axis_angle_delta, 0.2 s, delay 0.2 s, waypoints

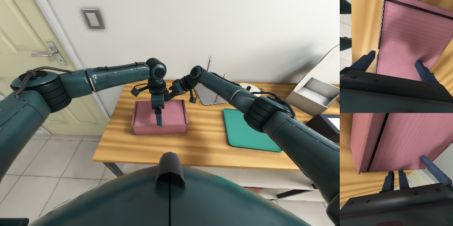R 619 12 69, 9 66 -74, -70 57 42, 14. L 495 47 92, -9 -1 -100, 99 7 -10, 110. Base. Head 0 49. Camera 107 0 535, 66 0 -75, 0 -100 0

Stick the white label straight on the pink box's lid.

right position: -1.2 -6.0 5.5; rotation: -0.68 -0.59 0.44 5.0; gripper: 3.5
left position: -1.0 2.1 3.6; rotation: 0.63 0.77 -0.06 0.4; gripper: 11.0
base: 0.0 0.0 0.0
head: 0.5 -0.2
